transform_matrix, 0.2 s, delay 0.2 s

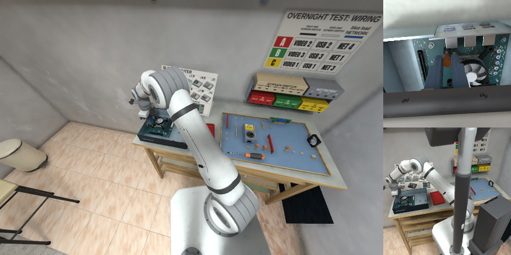R 596 336 921, -1 0 -100, 94 -33 0, 12. Base. Camera 0 141 1536, 64 -8 -76, -12 -99 0
matrix: 0.328 0.945 -0.006 0.596 0.945 -0.328 -0.003 0.336 -0.005 -0.004 -1.000 0.921; gripper: 0.012
base: 0.000 0.000 0.000

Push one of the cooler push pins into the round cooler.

matrix: 0.328 0.945 -0.006 0.596 0.945 -0.328 -0.003 0.336 -0.005 -0.004 -1.000 0.911; gripper: 0.000
